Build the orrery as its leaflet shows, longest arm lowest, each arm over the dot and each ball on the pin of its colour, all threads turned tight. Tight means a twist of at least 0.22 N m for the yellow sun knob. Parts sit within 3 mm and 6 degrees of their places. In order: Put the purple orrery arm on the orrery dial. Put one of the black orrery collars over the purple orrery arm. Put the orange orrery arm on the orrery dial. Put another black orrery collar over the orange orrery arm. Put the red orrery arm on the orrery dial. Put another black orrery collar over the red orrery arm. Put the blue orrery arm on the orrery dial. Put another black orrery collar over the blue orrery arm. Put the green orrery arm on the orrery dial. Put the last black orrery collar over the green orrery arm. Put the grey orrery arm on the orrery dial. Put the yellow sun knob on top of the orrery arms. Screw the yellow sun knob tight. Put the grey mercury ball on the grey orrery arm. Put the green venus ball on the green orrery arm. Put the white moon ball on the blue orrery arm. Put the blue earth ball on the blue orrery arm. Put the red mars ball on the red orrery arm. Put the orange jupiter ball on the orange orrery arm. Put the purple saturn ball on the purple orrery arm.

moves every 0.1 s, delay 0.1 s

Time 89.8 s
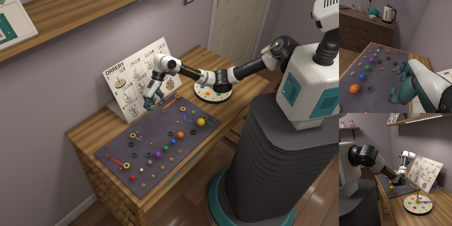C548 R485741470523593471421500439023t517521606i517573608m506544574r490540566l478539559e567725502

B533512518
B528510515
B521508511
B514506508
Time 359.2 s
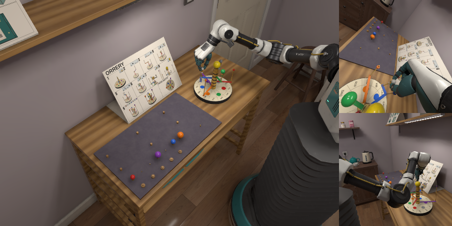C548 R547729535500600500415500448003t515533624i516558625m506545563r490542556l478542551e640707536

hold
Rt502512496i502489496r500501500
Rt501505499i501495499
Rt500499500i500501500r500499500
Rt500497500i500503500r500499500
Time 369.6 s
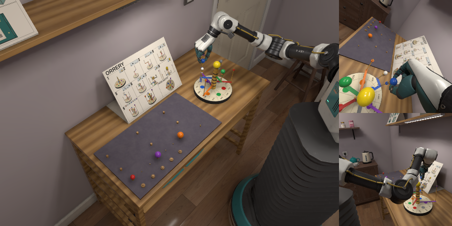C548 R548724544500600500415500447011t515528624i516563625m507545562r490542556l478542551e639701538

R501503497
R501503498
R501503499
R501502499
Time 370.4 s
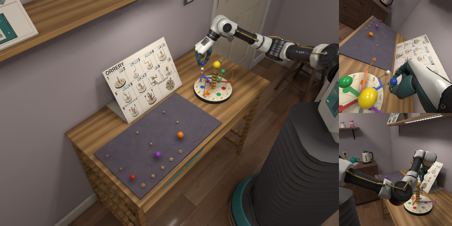C548 R547728543500600500415500447011t515528624i516563625m507545562r490542556l478542551e640703538

R501501499
R501501499
R501498499
hold
hold
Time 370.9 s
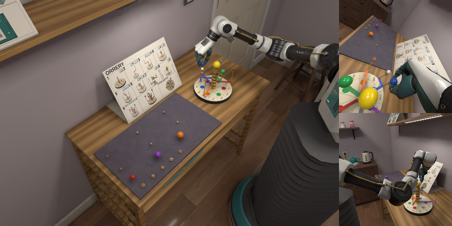C548 R548728543500600500415500447011t515528624i515563625m507545562r490542556l478542551e640703538

hold
hold
hold
Rt500508498i501492498
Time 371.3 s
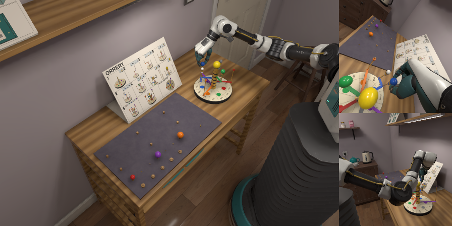C548 R547728543500600500415500447011t515528624i515563625m507545562r490542556l478542551e640703538

Rt500501500i500499500
Rt500498500i500502500
Rt500496500i500503500
Rt500497500
hold
Rt501500500i500502500m500499503r500499502l500499501
Rt501500500i500502500m500499506r500499504l501497503
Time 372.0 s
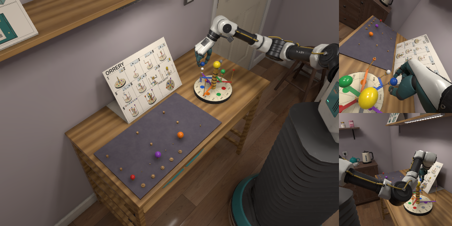C548 R547728543500600500415500447016t515524624i515566625m507545562r490542556l478542551e640703538

R501495499t500500501i500502500m499500507l501498505
R501487499m499500506r500499506l500499503
R500477498m500500506l500500502
R500471496m500499504r500500504l500500502
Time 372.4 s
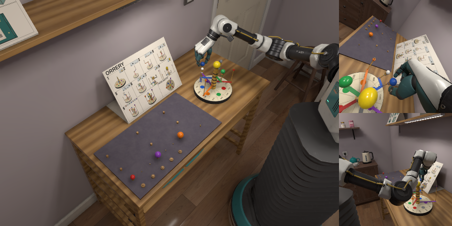C548 R547726543500600500415500447017t515524625i515569625m506544569r490541561l479539555e640702538

R497473492t500497499i500503500m500500502r500500502
R493484484m500500501r500500502l501500502
R487497474m500500501
R481508464t500499500m500500501l500500502
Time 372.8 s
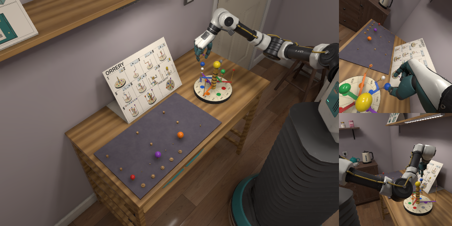C548 R546717540500600500415500447020t515522624i515571625m506543573r490540565l478539558e636701537

R477514457
R476517454l500500501
R478518457501500500500
R483522466
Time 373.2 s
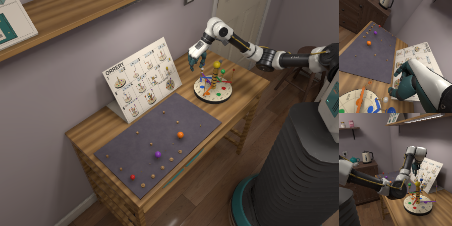C548 R537723524500600500415500447021t515521624i515572625m506543574r490540566l478539559e625711523

R489524477
R495521489
R499515496
R501507499
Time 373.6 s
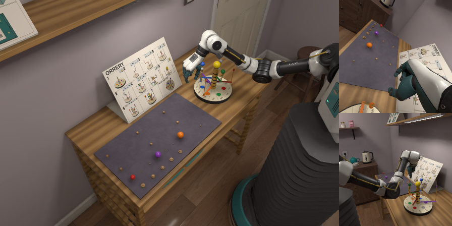C548 R531732514500600500415500447021t515521624i515572625m506543574r490540566l478539559e620718512

hold
hold
hold
B503500505
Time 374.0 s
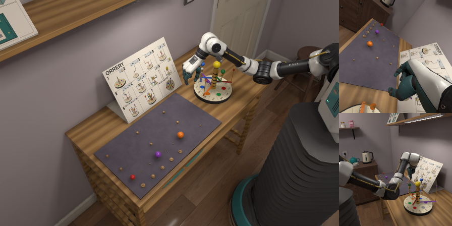C548 R531735514500600500415500447021t515521624i515572625m506543574r490540566l478539559e621718512

B510501515
B519502528
B527503540
B533505550
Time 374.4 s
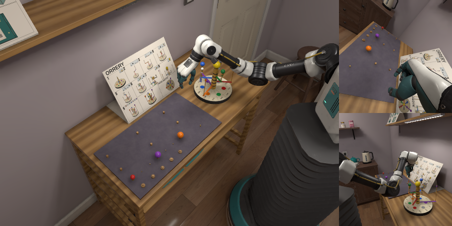C548 R521734505499600500418500442021t515521624i515572625m506543574r490540566l478539559e613718509

B538506558
B542506564
B544507567
B543507567
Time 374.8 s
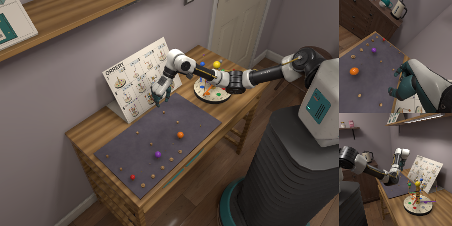C548 R491735471500600500430500428021t515521624i515572625m506543574r490540566l478539559e583718493

B543506566
B540506561
B536506556
B530504546
